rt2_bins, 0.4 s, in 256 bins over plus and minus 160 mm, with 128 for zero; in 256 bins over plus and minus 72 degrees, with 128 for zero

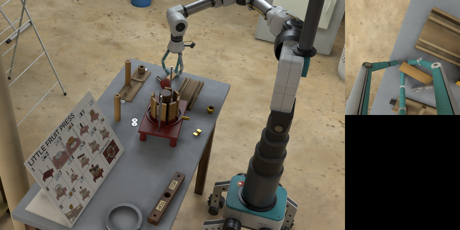R 554 -277 12, 0 -3 -100, 18 98 -3, 34, tips 0 -22 199, 22 12 199, -21 12 199. Base. Camera 119 1560 1378, 17 -73 -66, -96 -28 7

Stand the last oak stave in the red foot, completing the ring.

0 128 126 128 128 128 128 230 128 128 128 128 128 128 128 128 128 128 128 128
